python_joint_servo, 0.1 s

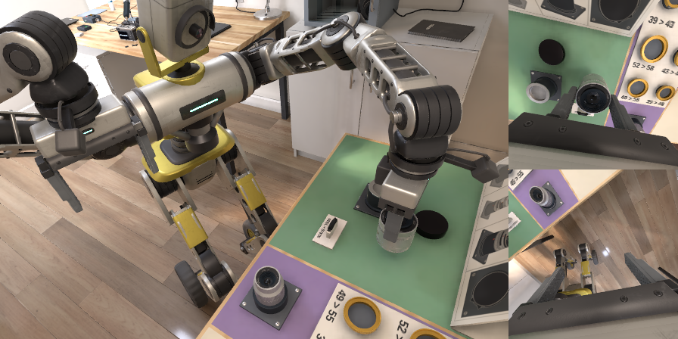R joints 155 54 -114 107 -47 109 -128, 316 -252 1055, 0 0 -100, 0 -100 0, 110. L joints 116 7 -120 45 -54 91 -129, 575 100 923, 0 0 -100, 32 -95 0, 58. Torso joints 239. Base. Camera 751 -255 1376, -65 37 -66, 58 81 -12
right.servo_j([2.699, 0.951, -1.993, 1.867, -0.818, 1.895, -2.237])
right.gripper.move(0.110)
left.servo_j([2.024, 0.115, -2.090, 0.789, -0.939, 1.590, -2.259])
left.gripper.move(0.058)
torso.move(0.239)
base.move(0.000, 0.000, 0.000)

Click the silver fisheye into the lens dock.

right.servo_j([2.699, 0.953, -1.993, 1.870, -0.819, 1.895, -2.236])
left.servo_j([2.143, 0.295, -2.129, 1.103, -0.925, 1.527, -1.969])
left.gripper.move(0.040)
